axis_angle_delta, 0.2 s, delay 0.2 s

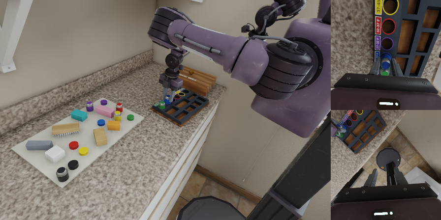R 268 -80 291, 0 0 -100, -39 -92 0, 48. L 526 69 59, 0 0 -100, -98 -18 0, 30. Base. Camera -37 670 577, 56 -59 -59, -65 -75 13

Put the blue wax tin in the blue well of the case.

right position: 0.0 0.0 0.0; rotation: -1.00 0.01 0.02 0.1
left position: 0.0 0.0 -0.9; rotation: -0.95 -0.31 0.02 0.1; gripper: 0.0
